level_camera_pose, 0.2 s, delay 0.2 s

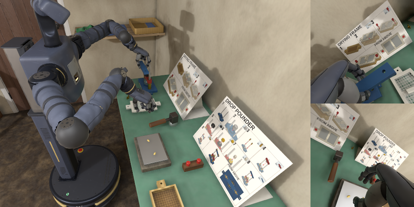R -43 605 732, 0 100 0, 100 0 7, 41, tips 15 19 125, 24 74 125, 6 75 126, -10 41 66, -21 39 59. L -66 585 1152, 0 100 0, -95 0 -30, 26, tips 15 -26 124, 24 -67 125, 7 -67 125, -10 -42 56, -22 -41 51. Base. Camera 837, 1 61 79, 100 -2 0
R489651433500600500600500507041t500500500i500500500m500500500r500500500l500500500 L483646538500600500405500470026t500500500i500500500m500500500r500500500l500500500 B500500500

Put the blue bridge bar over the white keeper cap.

R489651433500600500600500507040m500501500 L487637561500600500404500472011t503470489i498516495m499516494l501501501
